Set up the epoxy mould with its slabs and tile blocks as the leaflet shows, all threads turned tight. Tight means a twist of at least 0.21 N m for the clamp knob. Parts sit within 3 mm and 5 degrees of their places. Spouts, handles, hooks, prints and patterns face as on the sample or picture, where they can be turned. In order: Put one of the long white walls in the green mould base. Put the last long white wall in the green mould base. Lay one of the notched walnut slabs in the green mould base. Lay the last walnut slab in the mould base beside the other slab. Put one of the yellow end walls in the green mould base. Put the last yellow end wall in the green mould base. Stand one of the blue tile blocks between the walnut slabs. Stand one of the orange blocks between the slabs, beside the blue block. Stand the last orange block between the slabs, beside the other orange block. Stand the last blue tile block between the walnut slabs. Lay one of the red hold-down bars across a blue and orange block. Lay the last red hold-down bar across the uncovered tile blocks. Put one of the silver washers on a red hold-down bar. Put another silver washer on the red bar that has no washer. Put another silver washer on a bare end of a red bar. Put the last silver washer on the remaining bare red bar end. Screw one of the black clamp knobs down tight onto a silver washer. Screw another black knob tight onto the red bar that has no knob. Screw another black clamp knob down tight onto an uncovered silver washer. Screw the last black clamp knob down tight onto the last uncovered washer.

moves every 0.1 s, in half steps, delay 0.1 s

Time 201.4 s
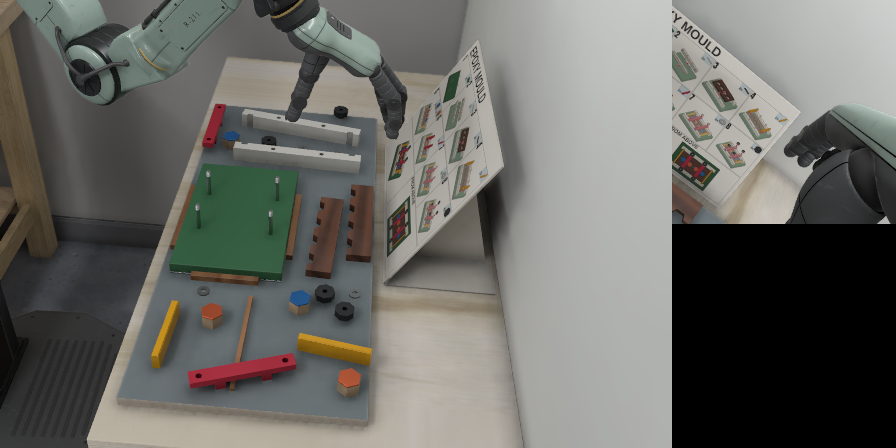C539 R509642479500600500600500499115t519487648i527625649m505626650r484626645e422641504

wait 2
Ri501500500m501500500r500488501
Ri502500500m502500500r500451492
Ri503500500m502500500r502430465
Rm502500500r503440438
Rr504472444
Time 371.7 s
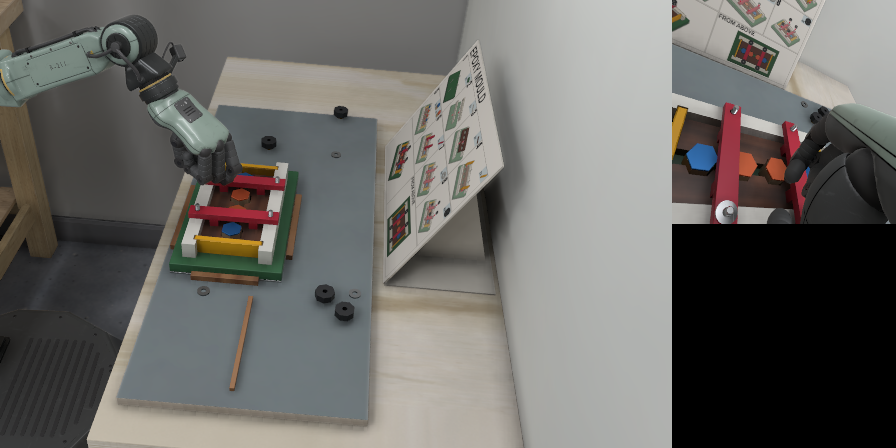C539 R455698510500600500587500450016t522531629i523581631m508552589r486548579e346668537

R508498411498470499500
R507500407498468499500
R508500400498466499500
R509502397497466501500
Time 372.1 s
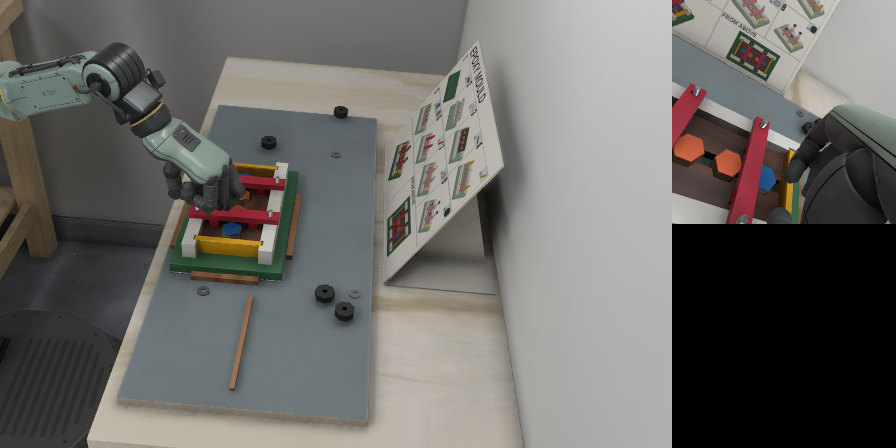C539 R457698490500600501596500472016t522532629i523581631m508552589r486548579e355668533

R510512401497468501500
R508526416500472500500
R505534448500484500500
R501536479498494499500
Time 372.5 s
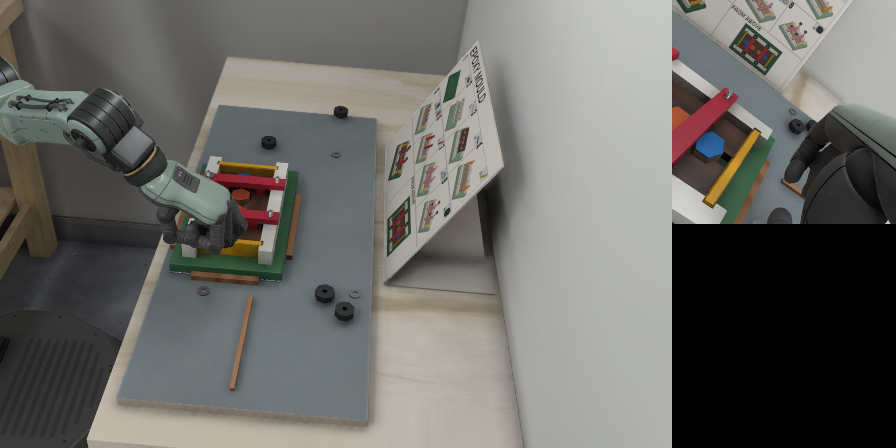C539 R459701469500600501600500496016t522532629i523581631m508552589r486548579e367666521

R499524497
R499510502
hold
hold
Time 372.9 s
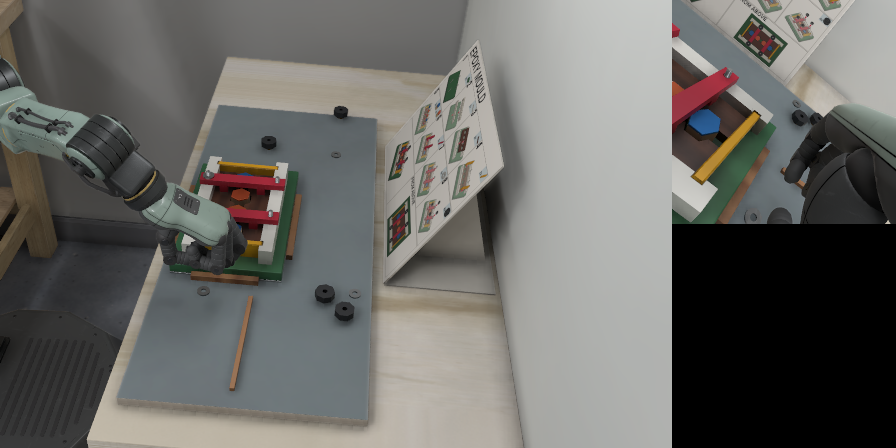C539 R459706466500600500600500499016t522532629i523581631m508552589r486548579e367665519

hold
hold
R497516501
R497532501
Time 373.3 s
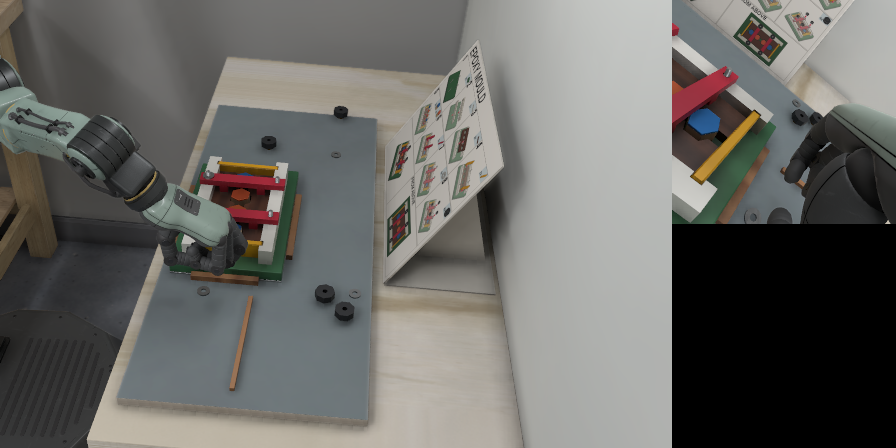C539 R459707466500600500600500499016t522532629i523581631m508552589r486548579e367665519

R497546501
R498550499
R498546499
R500534500
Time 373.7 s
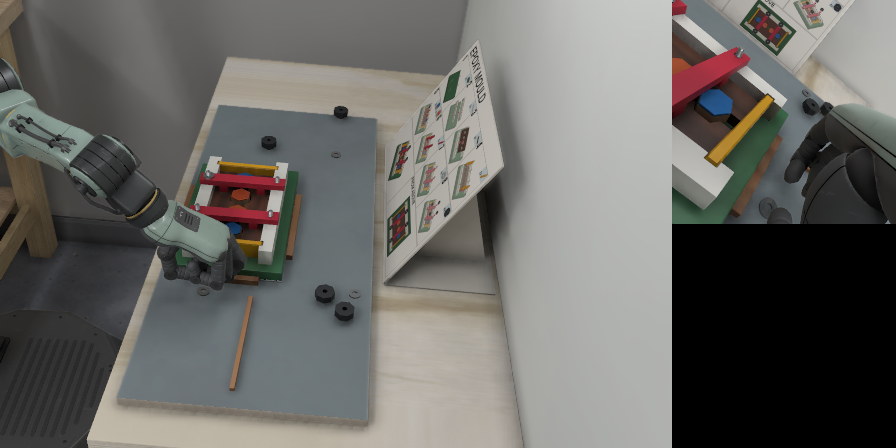C539 R459716466500600500600500499016t522532629i523581631m508552589r486548579e366666520

R500522500
R500512500t500501500i500498500
R500506500t500505500i500494500
hold
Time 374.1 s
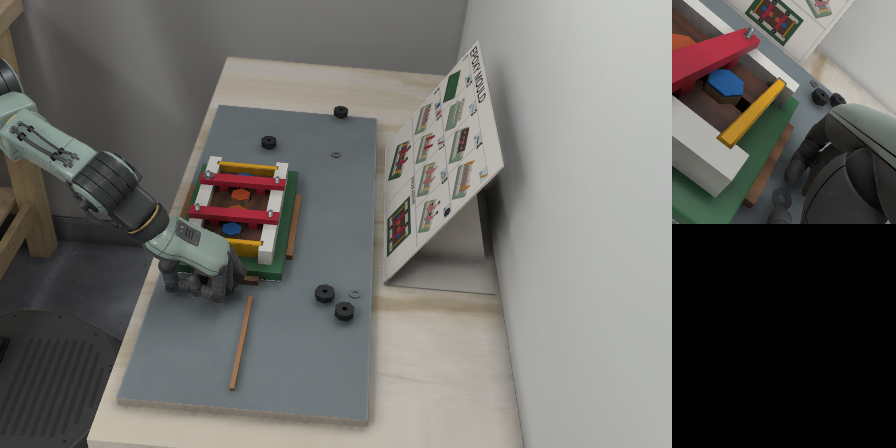C539 R459721466500600500600500499015t522532629i523581631m508552589r486548579e366666521

Ri501495500
Ri501495500
Rt500501500i501495500
Rt500502500i500495500
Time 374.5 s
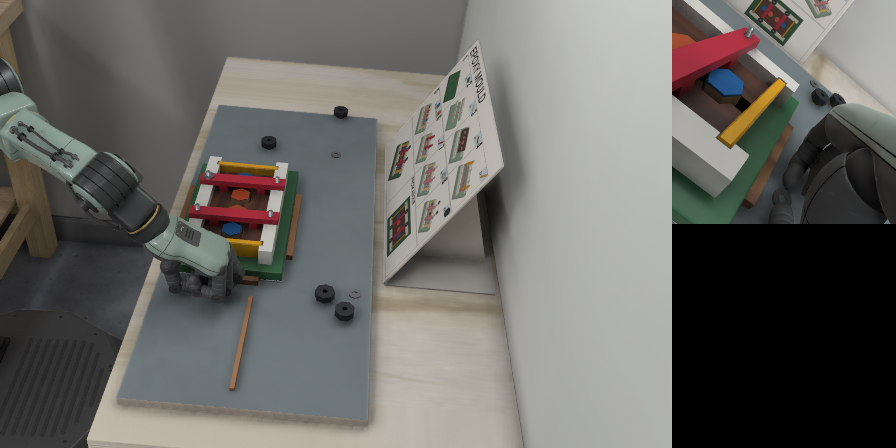C539 R459722466501600500600499499008t522537629i524575631m508552589r486548579e366666521

Rt500503499i500495500
Ri500495500
Rt500500499i500499499m500500499
Rm500500498r500500498
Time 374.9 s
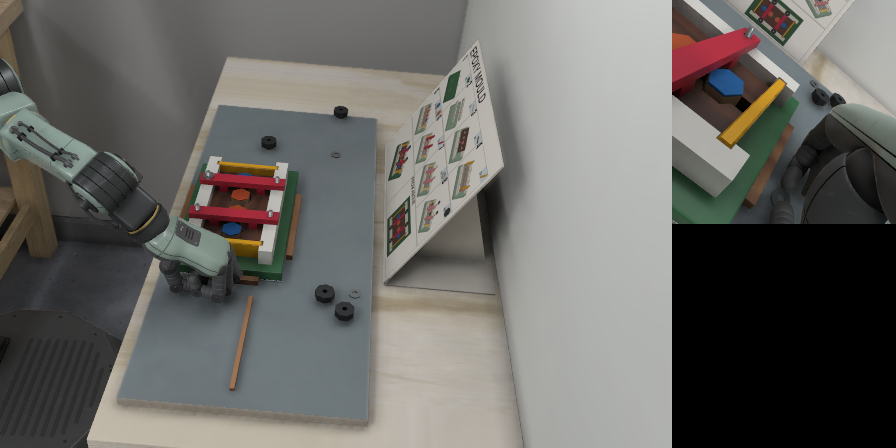C539 R459721466501600500600499499004t522538629i524570631m508552589r486548579e366666521

Rm500500497r500500497
Rt500502500i500498500m500500497
Rr500500498
Rm500500498
